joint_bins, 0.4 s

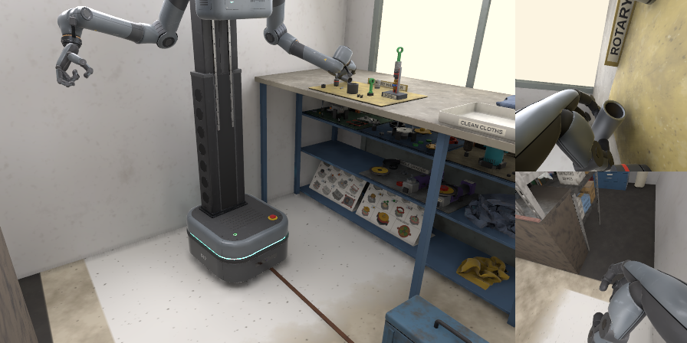R joints -41 1 80 114 58 -86 40, -12 -621 1003, 55 32 -77, -13 -88 -46, 22, tips 17 19 107, 26 73 109, 6 44 75, -13 40 66. L joints -31 20 11 95 -33 -92 64, 136 606 887, -67 20 -72, -11 -98 -18, 16, tips 18 -23 108, 26 -67 110, 6 -45 63, -14 -43 56. Torso joints 810. Base. Camera 1404 -1008 1242, -71 58 -40, 64 77 -2

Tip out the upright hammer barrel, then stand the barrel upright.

128 128 128 127 128 128 127 60 128 128 128 128 128 128 128 128 128 128 128 128 138 133 118 112 115 110 120 1 128 128 128 128 128 128 128 128 128 128 128 128 128 128 128 128
